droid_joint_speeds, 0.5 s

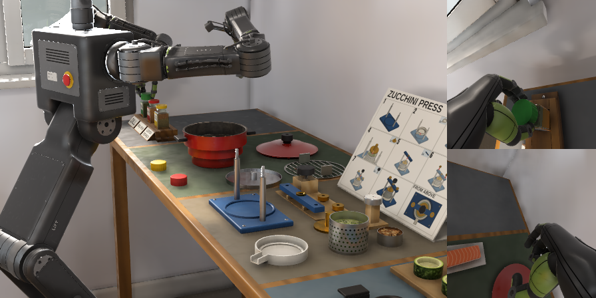R joints 94 56 -77 111 -102 73 -146, 499 -194 234, 0 1 -100, 92 38 0, 30, tips 16 16 107, 16 78 107, 6 43 75, -10 40 66, -21 39 59. L joints 108 38 -121 95 81 -100 145, 499 303 115, 1 0 -100, 4 -100 0, 38, tips 16 -21 124, 24 -74 125, 6 -75 125, -10 -40 62, -21 -40 56. Torso joints 436. Base. Camera -1132 -1718 611, 68 68 -27, 70 -71 -1

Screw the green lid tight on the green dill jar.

[0.00, 0.00, 0.00, -0.01, 0.00, 0.00, -0.01, 0.69, 0.000, 0.000, 0.000, 0.000, 0.000, 0.000, 0.000, 0.000, 0.000, 0.000, 0.000, 0.000, 0.000, 0.000, 0.000, 0.13, 0.66, -0.07, 0.65, -0.83, 0.94, -1.63, 0.76, 0.000, 0.000, 0.000, 0.000, 0.000, 0.000, 0.000, 0.000, 0.000, 0.000, -0.001, -0.007, -0.001, 0.000, -0.004, 0.000, 0.000, 0.000, 0.000]
